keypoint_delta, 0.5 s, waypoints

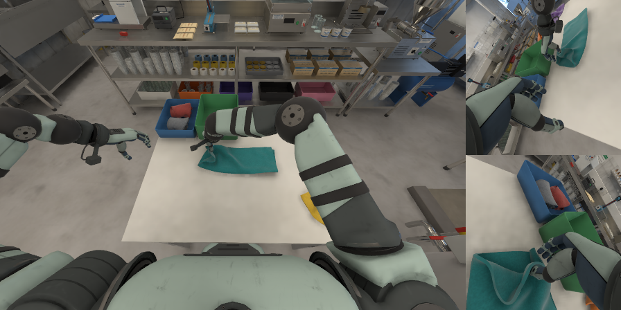R -102 563 424, 3 100 -7, -38 8 92, 31, tips 12 18 105, 18 60 106, 2 62 107, -12 60 103. L -333 449 318, 0 100 -1, -66 0 -75, 60, tips 13 -3 105, 18 -75 106, 3 -76 105, -10 -77 103. Base. Head 0 56. Camera 1411, 0 83 56, 100 0 0

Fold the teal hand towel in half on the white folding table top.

R498499499504500489494500515t500493499i500508499m501505499r501508499 L501500500503500504497500497t500500500i500500500m500500499r500500500 B501500500
